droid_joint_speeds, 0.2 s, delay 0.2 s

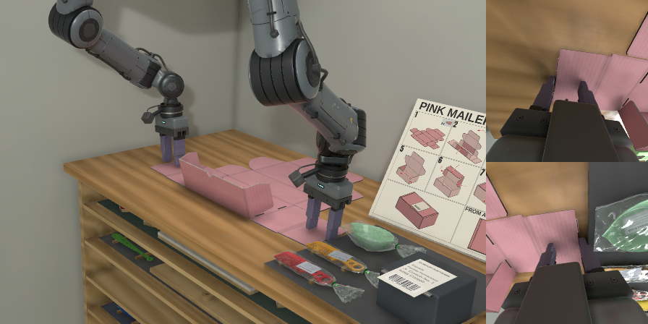R joints -2 16 -21 72 -36 -57 54, 334 -198 19, 0 8 -100, 0 -100 -8, 48. L joints -4 14 11 66 -40 -59 24, 338 362 19, 0 -9 -100, -1 -100 9, 48. Torso joints 698. Base. Camera -646 -1022 603, 63 70 -33, 75 -66 4

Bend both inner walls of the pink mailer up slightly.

[0.01, -0.07, -0.09, 0.01, 0.09, -0.05, 0.01, 0.49, -0.06, -0.06, -0.08, 0.12, 0.07, -0.05, 0.04, 0.49, -0.001, 0.000, 0.000, 0.00]
